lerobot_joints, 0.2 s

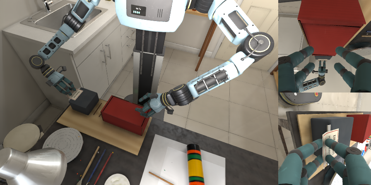R joints -15 40 12 78 88 -84 -107, 338 -374 92, 12 69 -72, 12 71 70, 0, tips 18 -8 131, 19 8 132, -19 9 132, -19 -7 132. L joints 65 48 -104 100 114 -33 -160, 395 47 162, -6 -70 -71, 100 -10 0, 40, tips 19 28 131, 19 -28 131, -19 -28 131, -19 28 131. Torso joints 821. Base. Camera 827 102 785, -64 -11 -76, -21 98 4
{"right_j1.pos": -14.9, "right_j2.pos": 40.3, "right_j3.pos": 12.3, "right_j4.pos": 77.6, "right_j5.pos": 87.7, "right_j6.pos": -84.0, "right_j7.pos": -106.9, "right_grip.pos": 0, "right_thumb_x.pos": 18.3, "right_thumb_y.pos": -7.9, "right_thumb_z.pos": 131.4, "right_index_x.pos": 18.6, "right_index_y.pos": 8.2, "right_index_z.pos": 132.5, "right_middle_x.pos": -18.6, "right_middle_y.pos": 8.6, "right_middle_z.pos": 132.2, "right_ring_x.pos": -18.6, "right_ring_y.pos": -6.8, "right_ring_z.pos": 132.2, "left_j1.pos": 65.5, "left_j2.pos": 47.6, "left_j3.pos": -103.6, "left_j4.pos": 99.9, "left_j5.pos": 113.9, "left_j6.pos": -33.0, "left_j7.pos": -159.8, "left_grip.pos": 35, "left_thumb_x.pos": 18.6, "left_thumb_y.pos": 27.9, "left_thumb_z.pos": 131.0, "left_index_x.pos": 18.6, "left_index_y.pos": -27.8, "left_index_z.pos": 131.0, "left_middle_x.pos": -18.6, "left_middle_y.pos": -28.0, "left_middle_z.pos": 131.1, "left_ring_x.pos": -18.6, "left_ring_y.pos": 27.6, "left_ring_z.pos": 130.8, "t1.pos": 820.5, "forward.pos": 0.0, "left.pos": 0.0, "turn_left.pos": 0.0}

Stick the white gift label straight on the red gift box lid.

{"right_j1.pos": -14.9, "right_j2.pos": 40.2, "right_j3.pos": 12.2, "right_j4.pos": 77.5, "right_j5.pos": 87.6, "right_j6.pos": -84.0, "right_j7.pos": -106.9, "right_grip.pos": 0, "right_thumb_x.pos": 18.3, "right_thumb_y.pos": -1.9, "right_thumb_z.pos": 127.4, "right_index_x.pos": 18.6, "right_index_y.pos": -5.8, "right_index_z.pos": 125.5, "right_middle_x.pos": -18.6, "right_middle_y.pos": -4.4, "right_middle_z.pos": 125.2, "right_ring_x.pos": -18.6, "right_ring_y.pos": 6.2, "right_ring_z.pos": 125.2, "left_j1.pos": 65.5, "left_j2.pos": 47.6, "left_j3.pos": -103.6, "left_j4.pos": 99.9, "left_j5.pos": 113.9, "left_j6.pos": -33.0, "left_j7.pos": -159.8, "left_grip.pos": 36, "left_thumb_x.pos": 18.6, "left_thumb_y.pos": 28.0, "left_thumb_z.pos": 130.7, "left_index_x.pos": 18.6, "left_index_y.pos": -28.5, "left_index_z.pos": 130.9, "left_middle_x.pos": -18.6, "left_middle_y.pos": -28.2, "left_middle_z.pos": 130.7, "left_ring_x.pos": -18.6, "left_ring_y.pos": 27.9, "left_ring_z.pos": 130.8, "t1.pos": 820.4, "forward.pos": 0.0, "left.pos": 0.0, "turn_left.pos": 0.0}
